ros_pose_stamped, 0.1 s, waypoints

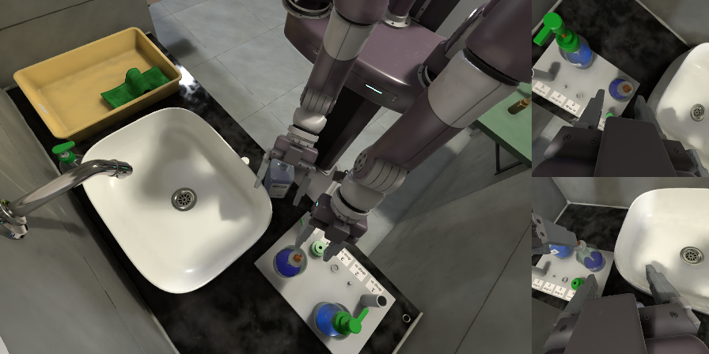R 446 31 927, 73 18 -66, 24 -97 0, 88. L 507 166 941, 47 5 -88, 23 -97 7, 56. Base. Camera 679 83 1476, -40 -16 -90, -59 79 13
right_pose: {position: {x: 0.4465, y: 0.0308, z: 0.9269}, orientation: {x: -0.905, y: -0.109, z: -0.407, w: 0.051}}
right_gripper: {position: 0.0878}
left_pose: {position: {x: 0.5066, y: 0.1664, z: 0.9409}, orientation: {x: 0.962, y: 0.124, z: 0.244, w: 0.007}}
left_gripper: {position: 0.0555}
base: {forward: 0.0000, left: 0.0000, turn_left: 0.000}

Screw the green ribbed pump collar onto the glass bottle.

right_pose: {position: {x: 0.4477, y: 0.0315, z: 0.9263}, orientation: {x: -0.906, y: -0.109, z: -0.407, w: 0.051}}
left_pose: {position: {x: 0.4644, y: 0.1929, z: 0.8794}, orientation: {x: 0.946, y: 0.308, z: 0.062, w: 0.076}}
base: {forward: 0.0000, left: -0.0001, turn_left: 0.000}
